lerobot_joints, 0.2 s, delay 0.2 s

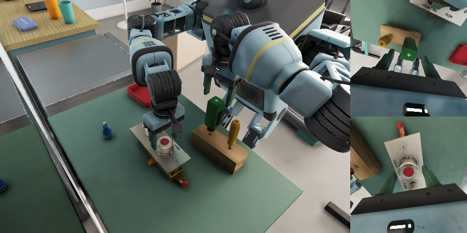R joints 118 -2 -92 72 -86 89 -16, 501 77 973, 0 -1 -100, 100 0 0, 67. L joints 127 34 -77 129 111 -99 105, 326 111 1083, 0 1 -100, 11 -99 -1, 72. Torso joints 431. Base. Camera 767 456 1517, -45 -56 -69, -79 61 2
{"right_j1.pos": 117.7, "right_j2.pos": -2.4, "right_j3.pos": -92.2, "right_j4.pos": 71.6, "right_j5.pos": -85.9, "right_j6.pos": 89.4, "right_j7.pos": -15.8, "right_grip.pos": 61, "left_j1.pos": 126.6, "left_j2.pos": 33.7, "left_j3.pos": -77.0, "left_j4.pos": 129.0, "left_j5.pos": 111.1, "left_j6.pos": -99.1, "left_j7.pos": 104.6, "left_grip.pos": 65, "t1.pos": 430.5, "forward.pos": 0.0, "left.pos": 0.0, "turn_left.pos": 0.0}

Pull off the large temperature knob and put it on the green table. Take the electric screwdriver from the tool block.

{"right_j1.pos": 115.8, "right_j2.pos": -2.4, "right_j3.pos": -93.5, "right_j4.pos": 71.8, "right_j5.pos": -87.3, "right_j6.pos": 87.7, "right_j7.pos": -15.7, "right_grip.pos": 61, "left_j1.pos": 122.0, "left_j2.pos": 34.3, "left_j3.pos": -82.7, "left_j4.pos": 132.4, "left_j5.pos": 102.7, "left_j6.pos": -94.6, "left_j7.pos": 105.8, "left_grip.pos": 65, "t1.pos": 430.8, "forward.pos": 0.0, "left.pos": 0.0, "turn_left.pos": 0.0}
